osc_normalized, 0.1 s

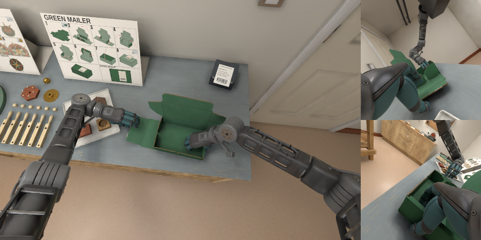R 385 -77 837, -6 -1 -100, 2 100 -2, 53, tips 16 8 124, 21 77 125, 4 75 123, -12 74 122. L 485 222 857, -13 -57 -81, 17 79 -59, 51, tips 15 -14 124, 21 -80 125, 4 -80 125, -13 -81 121. Base. Head 0 69. Camera 216 0 1617, 36 0 -93, 0 -100 0

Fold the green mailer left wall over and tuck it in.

[0.000, 0.000, 0.000, 0.000, 0.000, 0.000, -0.06, 0.000, 0.000, 0.000, 0.000, 0.000, 0.000, 0.000, 0.000, 0.000, 0.000, 0.000, 0.000, -0.008, -0.035, 0.000, 0.000, 0.000, 0.000, -0.07, 0.000, 0.000, 0.000, 0.000, 0.000, 0.000, 0.000, 0.000, 0.000, 0.000, 0.000, 0.000, 0.000, 0.000, 0.000, 0.000, 0.000]
